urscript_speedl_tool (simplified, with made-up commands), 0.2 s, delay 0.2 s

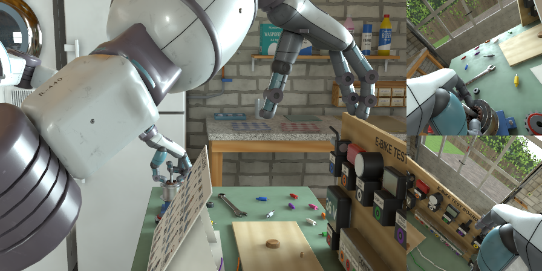R 168 111 731, 0 100 0, 98 0 19, 119, tips 21 -14 152, 30 130 154, 6 130 155. L -101 485 1529, -1 100 0, -95 -1 -31, 16, tips 24 -31 134, 26 -82 135, 9 -54 86. Base. Camera 584, 0 21 98, 100 -1 0

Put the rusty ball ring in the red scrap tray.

right: speedl(in_tool([0.000, 0.000, 0.000, 0.00, 0.00, 0.00]), a=5)
right: rq_move(0)
right: set_thumb([0.000, 0.000, 0.000])
right: set_index([0.000, 0.000, 0.000])
right: set_middle([0.000, 0.000, 0.000])
left: speedl(in_tool([0.000, 0.001, -0.091, 0.00, 0.00, 0.00]), a=5)
left: rq_move(252)
left: set_thumb([0.000, 0.000, 0.000])
left: set_index([0.000, 0.005, -0.004])
left: set_middle([0.000, 0.000, -0.006])
set_base([0.000, 0.000, 0.00])
